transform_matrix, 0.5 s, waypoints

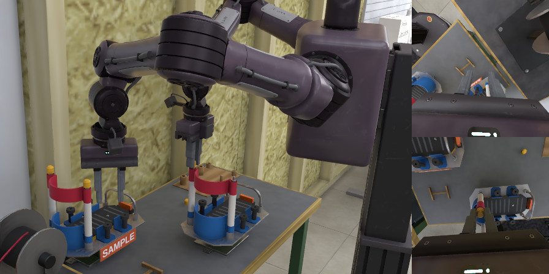R 388 -20 245, 1 0 -100, -27 -96 0, 16. L 465 299 277, 0 -1 -100, 86 50 0, 32. Base. Camera 19 1149 760, 26 -90 -34, -95 -30 5
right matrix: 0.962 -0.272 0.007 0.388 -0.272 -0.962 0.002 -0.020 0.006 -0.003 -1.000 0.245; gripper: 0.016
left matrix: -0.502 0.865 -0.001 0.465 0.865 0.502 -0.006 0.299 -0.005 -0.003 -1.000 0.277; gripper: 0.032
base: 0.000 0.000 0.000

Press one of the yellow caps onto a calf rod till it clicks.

right matrix: 0.962 -0.272 0.001 0.387 -0.272 -0.962 -0.004 -0.020 0.002 0.003 -1.000 0.245; gripper: 0.030
left matrix: -0.502 0.865 -0.002 0.465 0.865 0.502 -0.006 0.299 -0.004 -0.004 -1.000 0.277
